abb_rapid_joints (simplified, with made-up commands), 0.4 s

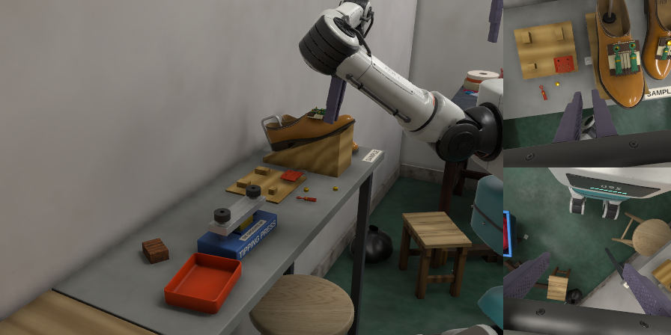R joints 162 9 -112 72 -21 108 -120, 303 -34 365, 0 0 -100, 0 100 0, 128. L joints 6 124 14 115 -60 91 82, 347 400 172, 10 12 -99, 81 -59 1, 17. Torso joints 200. Base. Camera -880 745 570, 91 -11 -39, -12 -99 0
T_ROB_R: MoveAbsJ [161.6,9.2,-112.4,72.3,-21.4,107.6,-120.4], v10, fine, tool0;
T_ROB_R: g_MoveTo 128.0;
T_ROB_L: MoveAbsJ [6.3,123.9,13.9,115.1,-59.8,90.6,82.0], v10, fine, tool0;
T_ROB_L: g_MoveTo 17.4;
Set_torso [199.5];
Set_base [0.0,0.0,0.0];

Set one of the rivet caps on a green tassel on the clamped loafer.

T_ROB_R: MoveAbsJ [161.6,9.2,-112.5,72.4,-21.4,107.5,-120.4], v10, fine, tool0;
T_ROB_L: MoveAbsJ [24.0,111.3,-7.4,127.3,-66.3,91.7,85.7], v300, fine, tool0;
Set_base [-0.1,0.0,0.0];
